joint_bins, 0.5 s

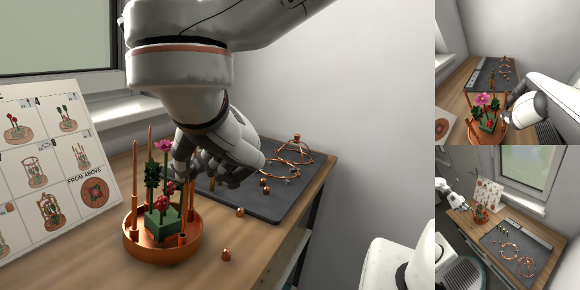R joints -40 5 121 -71 97 147, 481 97 178, 47 -17 -87, -33 -94 0, 0, tips 21 54 177, 23 76 179, 9 63 89, -15 61 80, -31 59 73. Torso joints 466. Base. Camera 228 486 412, 44 -82 -36, -86 -50 11

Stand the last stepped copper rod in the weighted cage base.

127 130 129 129 125 131 0 128 128 128 128 128 128 128 128 128 128 128 128 128 128 128 128 128 128 128
